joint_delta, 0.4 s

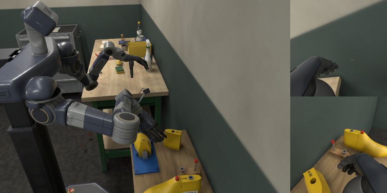R joints 18 81 -103 101 -143 105 -4, 525 -92 124, 60 19 -77, 22 -97 -7, 81, tips 15 -1 125, 21 95 126, 4 95 125, -12 95 121, -28 96 107. L joints 70 48 -46 123 37 -94 38, 472 344 248, 33 -13 -93, -87 -43 -25, 96, tips 15 12 123, 21 -106 124, 4 -106 125, -13 -107 122, -28 -104 102. Torso joints 606. Base. Camera 365 -938 823, 9 86 -51, 99 -12 -2

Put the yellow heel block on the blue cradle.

R354544450332628545651501t500500500i500500500m500500500r500500500l500500500 L502496498501498503498500 T502 B500500500
